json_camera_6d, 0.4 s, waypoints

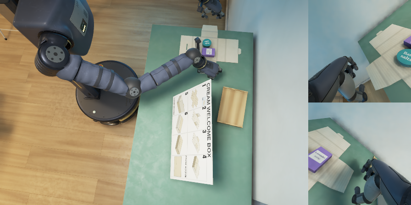R 290 -158 1158, 5 29 96, 99 10 -8, 29, tips 16 17 107, 16 77 108, 6 43 74, -10 40 66, -22 39 59. L 334 -488 1255, 5 29 96, -99 -10 9, 29, tips 16 -16 107, 16 -77 108, 6 -44 74, -10 -40 66, -22 -39 60. Base. Camera 1121, -5 -29 -96
{"right": {"position": [0.290, -0.158, 1.158], "rotation": [0.122, -0.952, 0.281, 0.991, 0.103, -0.080], "gripper": 0.029, "thumb": [0.016, 0.017, 0.107], "index": [0.016, 0.077, 0.108], "middle": [0.006, 0.043, 0.074], "ring": [-0.010, 0.040, 0.066], "little": [-0.022, 0.039, 0.059]}, "left": {"position": [0.334, -0.488, 1.255], "rotation": [-0.123, 0.952, -0.280, -0.991, -0.103, 0.085], "gripper": 0.029, "thumb": [0.016, -0.016, 0.107], "index": [0.016, -0.077, 0.108], "middle": [0.006, -0.044, 0.074], "ring": [-0.010, -0.040, 0.066], "little": [-0.022, -0.039, 0.060]}, "base": [0.000, 0.000, 0.000]}

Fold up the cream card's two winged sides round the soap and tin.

{"right": {"position": [0.293, -0.145, 1.199], "rotation": [0.122, -0.952, 0.280, 0.991, 0.102, -0.082], "gripper": 0.029, "thumb": [0.016, 0.017, 0.107], "index": [0.015, 0.077, 0.108], "middle": [0.006, 0.043, 0.074], "ring": [-0.010, 0.040, 0.065], "little": [-0.021, 0.039, 0.060]}, "left": {"position": [0.336, -0.476, 1.294], "rotation": [-0.123, 0.952, -0.279, -0.991, -0.103, 0.086], "gripper": 0.030, "thumb": [0.016, -0.016, 0.107], "index": [0.016, -0.078, 0.108], "middle": [0.006, -0.044, 0.073], "ring": [-0.010, -0.040, 0.065], "little": [-0.021, -0.039, 0.060]}, "base": [0.000, 0.000, 0.001]}
